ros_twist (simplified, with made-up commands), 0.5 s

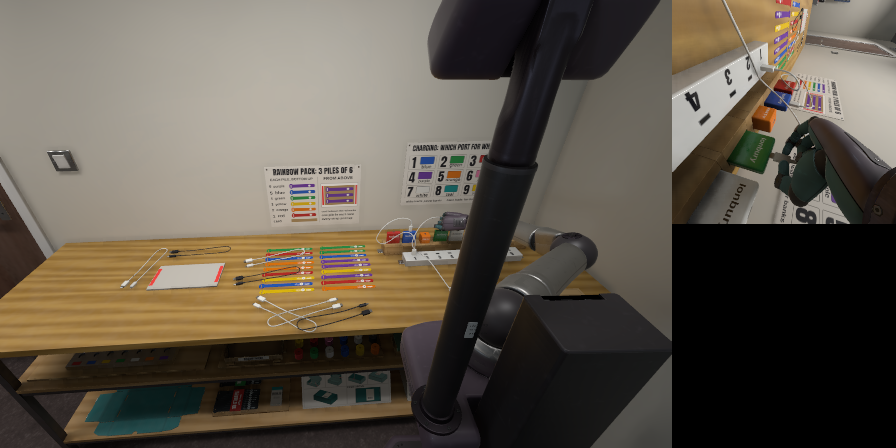R 762 -141 120, 86 7 -51, -5 100 5, 2, tips 16 35 107, 18 58 108, 7 45 62, -10 43 56, -22 42 51. Base. Camera -368 342 823, 85 -2 -52, -2 -100 0

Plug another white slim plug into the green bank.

twist: {linear: {x: 0.000, y: 0.004, z: -0.001}, angular: {x: -0.14, y: -0.01, z: 0.00}}
gripper: {position: 0.000}
thumb: {thumb_x: 0.000, thumb_y: 0.000, thumb_z: 0.000}
index: {index_x: 0.000, index_y: 0.000, index_z: 0.000}
middle: {middle_x: 0.000, middle_y: 0.000, middle_z: 0.000}
ring: {ring_x: 0.000, ring_y: 0.000, ring_z: 0.000}
little: {little_x: 0.000, little_y: 0.000, little_z: 0.000}
cmd_vel: {linear: {x: 0.000, y: 0.000}, angular: {z: 0.000}}
